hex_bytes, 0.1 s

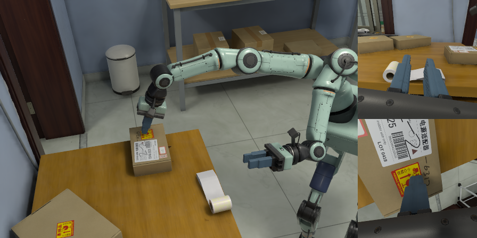R -169 802 1028, -35 94 -4, -93 -35 -12, 0. L 176 780 815, -96 -10 -27, -28 18 94, 25. Camera 875, -3 60 80, 100 6 0

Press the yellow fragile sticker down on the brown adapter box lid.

7FF808804800800800FFF800800800800800800BC9
